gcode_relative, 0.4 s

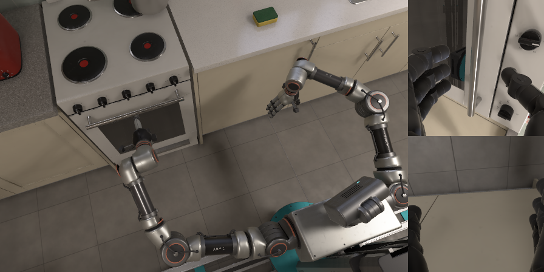R 614 -59 634, 0 0 -100, 0 100 0, 126, tips 0 -75 145, 23 74 147, 0 74 147, -23 74 147. L 650 614 823, 86 0 -50, 50 0 86, 59, tips 0 39 145, 23 -37 146, 0 -37 146, -23 -37 146. Base. Camera 50 502 1913, 39 -10 -91, -32 -95 -3

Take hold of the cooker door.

T2 G91 G1 X56.1 Y1.1 Z-32.0 A0.0 B0.0 C0.0 S46.1
T2 M100 (thumb) 0.0 -7.8 0.0
T2 M100 (index) 0.0 7.3 0.1
T2 M100 (middle) 0.0 7.3 0.1
T2 M100 (ring) 0.0 7.3 0.1
